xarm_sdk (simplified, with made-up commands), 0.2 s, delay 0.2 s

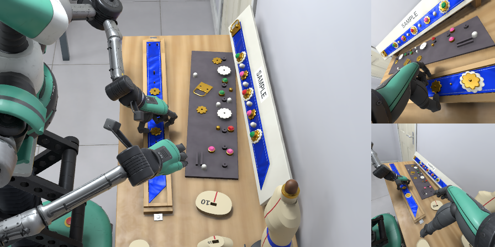R 391 -242 278, -21 37 -91, 80 60 6, 96, tips 15 -12 123, 21 106 124, 4 106 125, -13 107 122, -28 104 102. L 404 112 22, 0 0 -100, -94 -35 0, 32, tips 14 -14 111, 15 -79 109, 6 -43 74, -10 -40 64, -22 -40 58. Base. Camera 394 -1116 1305, 6 70 -71, 100 -6 2
right.set_servo_cartesian([391.1, -241.7, 277.8, 176.3, -24.7, 128.2])
right.set_gripper_position(850)
right.move_thumb(15.0, -12.1, 123.1)
right.move_index(21.1, 105.7, 124.2)
right.move_middle(4.0, 106.3, 125.3)
right.move_ring(-12.5, 106.7, 121.6)
right.move_little(-28.1, 104.4, 102.2)
left.set_servo_cartesian([404.1, 112.2, 21.5, 179.9, -0.2, -69.6])
left.set_gripper_position(282)
left.move_thumb(14.3, -14.4, 110.9)
left.move_index(15.5, -79.4, 109.3)
left.move_middle(6.3, -43.1, 73.8)
left.move_ring(-10.1, -40.3, 64.2)
left.move_little(-21.9, -39.9, 57.9)
base.move(0.0, 0.0, 0.0)

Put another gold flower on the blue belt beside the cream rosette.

right.set_servo_cartesian([391.0, -241.7, 278.1, 176.3, -24.7, 128.2])
right.move_thumb(14.9, -12.0, 123.1)
left.set_servo_cartesian([406.2, 113.7, 42.9, 179.9, 0.4, -68.2])
left.set_gripper_position(347)
left.move_thumb(15.5, -7.9, 111.6)
left.move_index(15.5, -79.3, 109.3)
left.move_middle(6.3, -43.5, 73.5)
left.move_ring(-10.1, -40.3, 66.2)
left.move_little(-21.0, -38.8, 59.7)
base.move(-0.1, 0.0, 0.0)
